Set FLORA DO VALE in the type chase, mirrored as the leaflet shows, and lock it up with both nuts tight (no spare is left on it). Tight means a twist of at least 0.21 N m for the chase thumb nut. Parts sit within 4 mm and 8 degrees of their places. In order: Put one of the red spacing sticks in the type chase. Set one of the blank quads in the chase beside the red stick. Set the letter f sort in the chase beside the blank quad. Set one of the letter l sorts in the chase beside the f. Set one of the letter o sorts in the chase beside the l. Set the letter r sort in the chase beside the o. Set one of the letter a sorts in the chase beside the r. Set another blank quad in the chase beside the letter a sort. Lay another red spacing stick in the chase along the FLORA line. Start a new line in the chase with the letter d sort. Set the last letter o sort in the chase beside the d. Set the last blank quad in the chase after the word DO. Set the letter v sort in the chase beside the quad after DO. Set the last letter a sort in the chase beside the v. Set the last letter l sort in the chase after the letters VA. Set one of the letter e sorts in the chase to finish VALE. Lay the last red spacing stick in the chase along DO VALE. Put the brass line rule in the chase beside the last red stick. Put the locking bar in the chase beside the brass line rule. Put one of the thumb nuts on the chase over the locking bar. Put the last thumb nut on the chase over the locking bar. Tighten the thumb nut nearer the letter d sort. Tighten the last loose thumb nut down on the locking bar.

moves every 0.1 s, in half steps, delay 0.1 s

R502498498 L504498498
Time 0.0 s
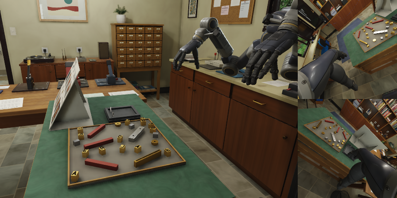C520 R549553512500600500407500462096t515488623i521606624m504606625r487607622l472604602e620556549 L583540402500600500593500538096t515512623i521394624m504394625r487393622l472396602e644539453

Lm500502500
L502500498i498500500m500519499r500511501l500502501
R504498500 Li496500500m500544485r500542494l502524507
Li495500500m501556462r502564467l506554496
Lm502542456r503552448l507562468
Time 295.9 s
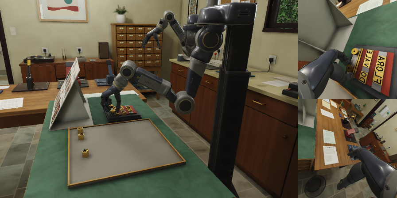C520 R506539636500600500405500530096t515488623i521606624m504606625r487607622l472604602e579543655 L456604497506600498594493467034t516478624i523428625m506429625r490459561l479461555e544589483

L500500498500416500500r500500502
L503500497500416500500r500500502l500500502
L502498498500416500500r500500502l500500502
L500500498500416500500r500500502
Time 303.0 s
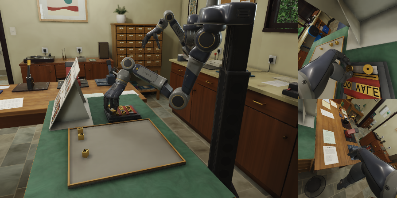C520 R506539636500600500405500530096t515488623i521606624m504606625r487607622l472604602e579543655 L456605496504600505566494575019t515472624i524438625m506436625r490460564l479460558e539587491

L502500498500568500500r500500497l500500498
L502500498500584500500t501481494l500500498
L502500498502588500500t501478493i498512496m499510496r500500497l500500498
L502500498502588500500t501475491i497514495m499511495l500499498
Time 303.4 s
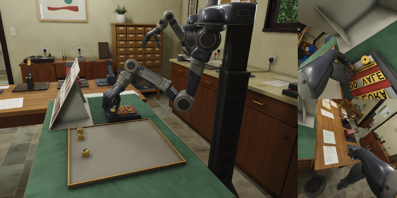C520 R506539636500600500405500530096t515488623i521606624m504606625r487607622l472604602e579543655 L456605497506600502594493532019t516471624i524438626m507436625r491460561l479460555e544589487

L502500498500586500500t501473490i497515494m499512495r500499497l500499498
L502500498500586500500l500499498
L502500498500588500500l500499498
L503500497502588500500r499499499
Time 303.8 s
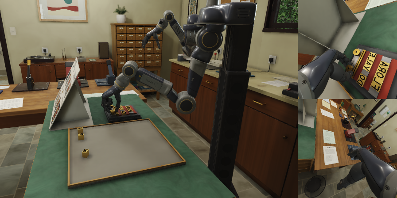C520 R506539636500600500405500530096t515488623i521606624m504606625r487607622l472604602e579543655 L456605497506600498594493467018t516471624i524439625m506437625r491459558l479459553e545589484

L503500497502588500500
L501500496500586500500
L501498496500580500500r500499499l500500499
L501498496500550500500
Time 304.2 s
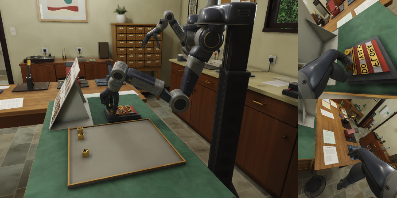C520 R506539636500600500405500530096t515488623i521606624m504606625r487607622l472604602e579543655 L456605497503600494555493417018t516471624i524439625m506437625r490458557l478459552e535586481

L501500496500518500500
hold
hold
L501498496500498498500t500480493i498511496m500509496r500499500
L501498496500496498500t500493498i499504499m500503499r500499500
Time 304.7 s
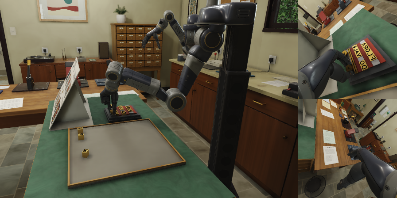C520 R506539636500600500405500530096t515488623i521606624m504606625r487607622l472604602e579543655 L456605497502600494542494409018t516471624i524439625m506437625r490458556l478459551e531584479

L500498498500492500500t500501500i500499500m500499500r500501500
L500498498500486500500t500502500i500498500m500498500r500501500
L501498496500460500500t500503500i500497500m500497500
L500498498500432500500t500504500i500496500m500496500
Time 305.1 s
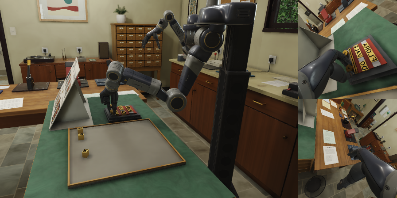C520 R506539636500600500405500530096t515488623i521606624m504606625r487607622l472604602e579543655 L456605497504600494547493412022t516473624i524436626m506435625r490458556l478459551e532585480

L502498498500418500500t500506500i499492499m500494500r500500503l500500503
L502498498500416500500t499504500r500501504l500501503
L500500498500416502500i500496500r500501507l501502506
L500500498500416502500l500501503
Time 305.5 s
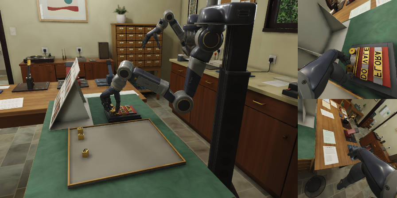C520 R506539636500600500405500530096t515488623i521606624m504606625r487607622l472604602e579543655 L456604496506600497588493452034t516478624i524429625m506429625r490458559l478459553e542588482

L502500498500416500500r500501504
L502500498500416500500r500500502l500500502
L500500498500416500500r500500502
L500498498500416500500r500500502
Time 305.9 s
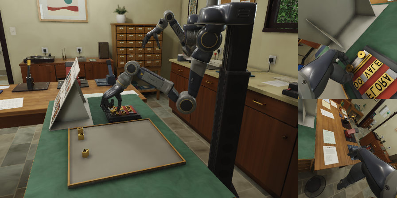C520 R506539636500600500405500530096t515488623i521606624m504606625r487607622l472604602e579543655 L456604496507600501600493507035t515479624i524428626m506428625r490460564l478460556e546589485

L502500498500416500500l501500502
L502500498500420500500
L500500498500450500500
hold
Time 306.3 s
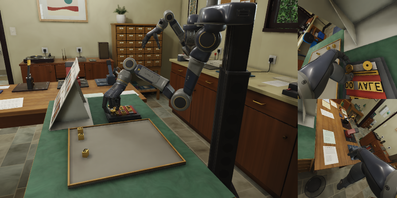C520 R506539636500600500405500530096t515488623i521606624m504606625r487607622l472604602e579543655 L456605497505600504576494565035t515479624i524428626m506428625r490460566l479460559e540587490

hold
hold
L502498498500500500500t500496500i500506500m500504500
hold
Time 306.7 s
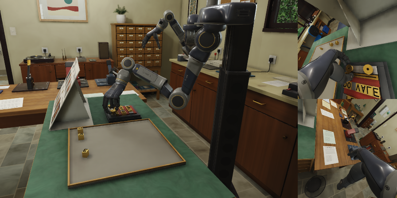C520 R506539636500600500405500530096t515488623i521606624m504606625r487607622l472604602e579543655 L456605496504600505566494575035t515479624i524428626m506428625r490460566l479460559e539587491

Lt500496500i500506499m500504500
Lt500497500i500506499m501504500
Lt500497500i500505500m501504500
Lt500497500m500504500
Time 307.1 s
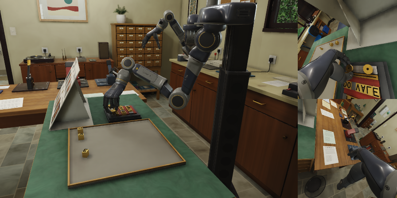C520 R506539636500600500405500530096t515488623i521606624m504606625r487607622l472604602e579543655 L456604497504600505566494575025t515474624i524435625m506433625r490460566l479460559e539587491

Lt500501500i499498500m500505500
Lt499500500i499500500m499500500
Lt500490497i499507498m500504498r500500499l500500499
Lt501481495i499512497m499508496r500500497l500500497
L502500498500516500500t502483496i499510497
L502502498500544500500t502482495i498511497m500508497r500500497
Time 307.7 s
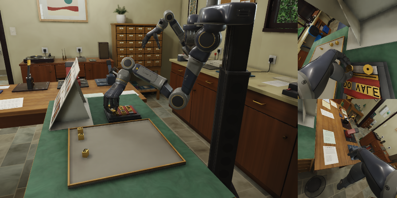C520 R506539636500600500405500530096t515488623i521606624m504606625r487607622l472604602e579543655 L456604497504600505566494575020t515472624i524437625m506437625r490460565l479460558e539587491

L502502498500564500500r500500497l501499498
L502500498500568500500t501481494i498512496m500508497l501499498
L502500498502570500500t501478492i498513495m500509496r500500497l500499498
L502502498502570500500t500476492i497515495m500511496r500500497l500500498
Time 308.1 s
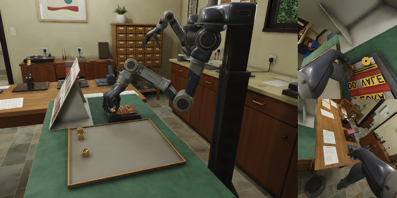C520 R506539636500600500405500530096t515488623i521606624m504606625r487607622l472604602e579543655 L456604496506600502591494542019t517471624i524437626m506437625r490460561l479460555e544589487

L502502498500570500500t500475491i497515495l500500498
L504502501500570500500t499475491r500499497l500500498
L504502501500570500500t497476491i497516494m500510495l500499498
L504502501500570500500
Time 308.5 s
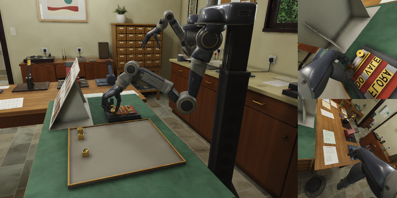C520 R506539636500600500405500530096t515488623i521606624m504606625r487607622l472604602e579543655 L456604496506600499599494490017t520470624i525437626m505438625r491460558l479459553e546589484

L504502501502554500500t495477491r499499499l500499499
L504500501502526500500
Lt493477492i497517494r499499499
L503500503
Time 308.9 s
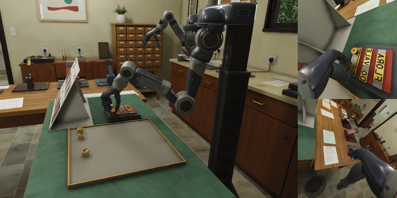C520 R506539636500600500405500530096t515488623i521606624m504606625r487607622l472604602e579543655 L456605496505600497589494455016t521469623i524436626m504439624r490458557l478458551e543589482

L503500503500502498500t491478492r500498499
hold
hold
L503500503500500500500t495488496i498509497m501505498r500501500
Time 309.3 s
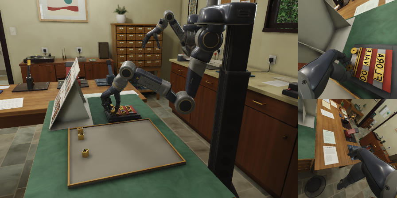C520 R506539636500600500405500530096t515488623i521606624m504606625r487607622l472604602e579543655 L456605496506600497589494455017t520469624i524436626m504439624r490457556l478458551e542589482

L503500503500496500500t501500500i500500501m500501500
L503500503500494500500t501501500i500498500m500498500
L504500501500488498500t500502500i500497500m500497500
L504500501500462498500t500503500i500496499m500496500
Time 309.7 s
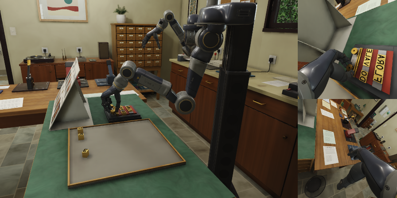C520 R506539636500600500405500530096t515488623i521606624m504606625r487607622l472604602e579543655 L456604496506600497591494459020t521471624i525434626m504437625r490458556l478458551e543589482

L502498500500432500500t498507500i500493499m500493500r500501502l500501501
L502498498500418500500t496506500i500495499m501492500r500501506l500500503
L503500497500416500500i499497500m502494500r500500505l500501503
L501498496500416502500t496502500r500501503l501502506
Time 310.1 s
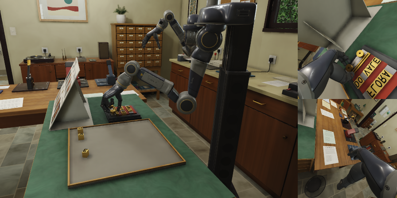C520 R506539636500600500405500530096t515488623i521606624m504606625r487607622l472604602e579543655 L457605497507600501599493508033t518477624i524428625m505429625r490459560l478459553e546589484

L498498498500416502500r500500502e479492528
L500500498500416500500i500501500r500500502l500500503
L502500498498424500500t499500501r500500502l500500502
L500500498498452500500r500500502
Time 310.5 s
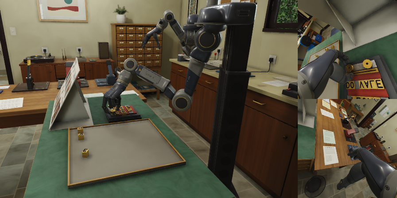C520 R506539636500600500405500530096t515488623i521606624m504606625r487607622l472604602e579543655 L457605496504600505576494565035t515478624i524428625m506428625r490459563l478460558e542588489

Lr500500502
Lr500500502
hold
L502498498t500495500i500504500m500503501r500501501
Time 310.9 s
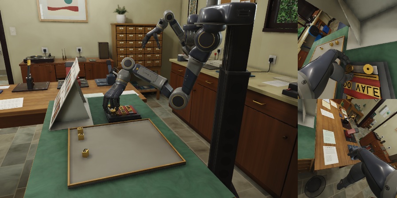C520 R506539636500600500405500530096t515488623i521606624m504606625r487607622l472604602e579543655 L456605496504600505566494575035t515478625i524428625m506428625r490459565l478461559e539587492

Lt500494500i500505500m500504501
Lt500494500i500505500m500505500
Lt500494500i500505500m500506500
Lt500499500i500505500m500506500
